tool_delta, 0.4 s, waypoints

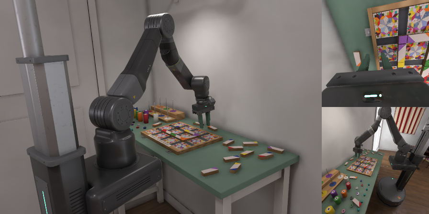R 206 425 1275, 7 100 4, -87 8 -48, 34. Base. Camera 478, -1 24 97, 100 6 0

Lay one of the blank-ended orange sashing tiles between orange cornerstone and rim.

R489428516510501506500 B500500500
